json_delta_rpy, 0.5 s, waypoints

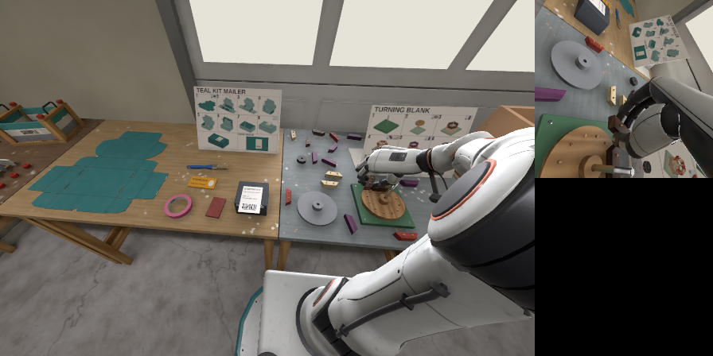R 487 -189 103, 26 -12 -96, 48 87 2, 17, tips 22 48 176, 33 87 178, 9 86 177, -14 60 79, -31 59 72. Base. Camera 18 162 634, 65 6 -76, 9 -100 0

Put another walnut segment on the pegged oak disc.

{"arm": {"position": {"x": -7.5, "y": -8.3, "z": -3.5}, "rotation": {"roll": -0.5, "pitch": 0.9, "yaw": -1.3}, "grip": 0.02, "thumb": {"thumb_x": 0.0, "thumb_y": 8.0, "thumb_z": -2.0}, "index": {"index_x": 0.0, "index_y": -4.0, "index_z": -1.0}, "middle": {"middle_x": 0.0, "middle_y": -4.0, "middle_z": -1.0}, "ring": {"ring_x": -0.2, "ring_y": 0.3, "ring_z": -0.2}, "little": {"little_x": 1.1, "little_y": 0.0, "little_z": 0.4}}, "base": {"forward": -0.2, "left": 0.1, "turn_left": 0.0}}
